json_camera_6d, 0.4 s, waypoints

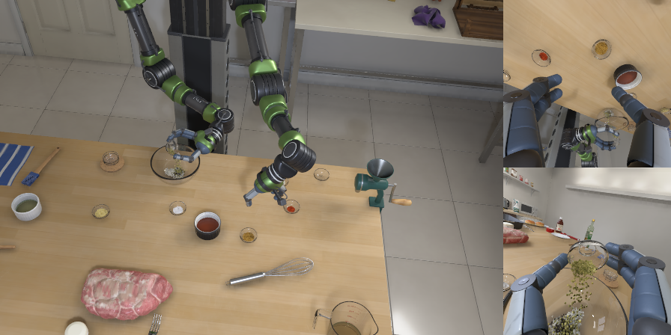R -273 -71 1759, -87 18 -45, -33 -90 28, 52, tips 0 -35 145, 12 34 146, -12 35 146. L 34 96 1557, -15 48 86, -90 30 -32, 73, tips 0 46 145, 12 -44 147, -12 -45 147. Base. Camera 1412, 5 -67 -74
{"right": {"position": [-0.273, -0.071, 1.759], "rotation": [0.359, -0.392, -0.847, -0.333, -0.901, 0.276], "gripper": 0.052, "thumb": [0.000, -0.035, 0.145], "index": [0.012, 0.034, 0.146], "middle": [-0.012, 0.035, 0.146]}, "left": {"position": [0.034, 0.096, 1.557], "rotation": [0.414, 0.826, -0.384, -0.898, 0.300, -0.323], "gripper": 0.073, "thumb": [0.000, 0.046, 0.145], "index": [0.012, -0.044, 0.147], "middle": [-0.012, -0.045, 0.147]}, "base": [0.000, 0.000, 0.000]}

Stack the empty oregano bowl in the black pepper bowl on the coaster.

{"right": {"position": [-0.265, -0.094, 1.740], "rotation": [0.567, -0.448, -0.691, -0.265, -0.894, 0.362], "gripper": 0.037, "thumb": [0.000, -0.027, 0.144], "index": [0.012, 0.027, 0.145], "middle": [-0.012, 0.027, 0.145]}, "left": {"position": [0.034, 0.096, 1.557], "rotation": [0.414, 0.826, -0.383, -0.898, 0.300, -0.323], "gripper": 0.074, "thumb": [0.000, 0.047, 0.145], "index": [0.012, -0.045, 0.147], "middle": [-0.012, -0.045, 0.147]}, "base": [0.000, 0.000, 0.000]}
